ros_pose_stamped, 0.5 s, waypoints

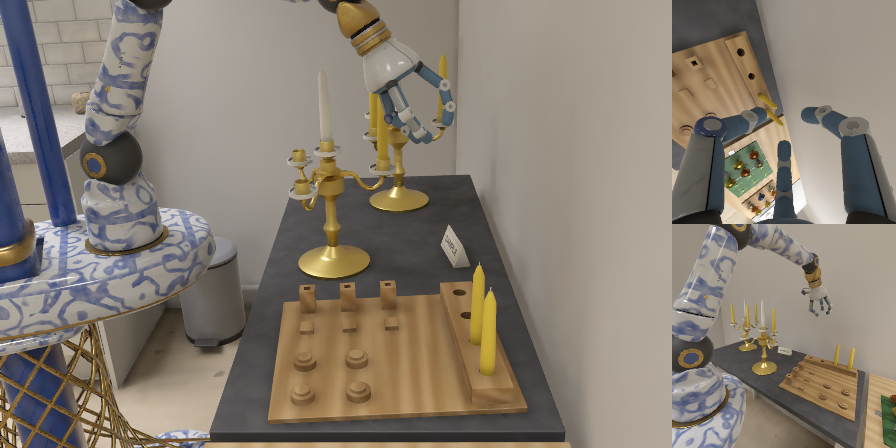R 535 -364 368, 42 -33 -85, 29 -84 47, 46, tips 0 -31 147, 27 15 146, -27 16 147. Base. Camera 74 -1270 653, 29 87 -40, 94 -34 -6
pose: {position: {x: 0.5349, y: -0.3638, z: 0.3681}, orientation: {x: 0.941, y: 0.192, z: 0.181, w: 0.210}}
gripper: {position: 0.0458}
thumb: {thumb_x: 0.0000, thumb_y: -0.0309, thumb_z: 0.1468}
index: {index_x: 0.0268, index_y: 0.0154, index_z: 0.1464}
middle: {middle_x: -0.0265, middle_y: 0.0157, middle_z: 0.1465}
base: {forward: 0.0000, left: 0.0000, turn_left: 0.000}

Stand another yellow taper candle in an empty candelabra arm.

pose: {position: {x: 0.5620, y: -0.4769, z: 0.2583}, orientation: {x: 0.967, y: 0.140, z: 0.126, w: 0.169}}
gripper: {position: 0.0457}
thumb: {thumb_x: 0.0000, thumb_y: -0.0310, thumb_z: 0.1468}
index: {index_x: 0.0269, index_y: 0.0154, index_z: 0.1464}
middle: {middle_x: -0.0266, middle_y: 0.0158, middle_z: 0.1465}
base: {forward: -0.0001, left: 0.0002, turn_left: 0.000}
